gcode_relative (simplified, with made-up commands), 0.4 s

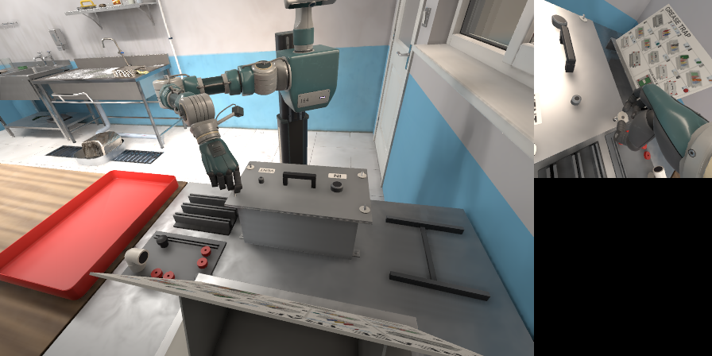R 479 -381 188, 1 1 -100, 97 26 1, 9, tips 17 29 107, 18 62 108, 7 45 64, -10 42 57, -21 41 52. Base. Camera 1012 -395 587, -80 17 -58, 26 96 -9

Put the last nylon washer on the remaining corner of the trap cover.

G91 G1 X2.3 Y2.1 Z-17.3 A0.0 B0.0 C0.0 S5.1
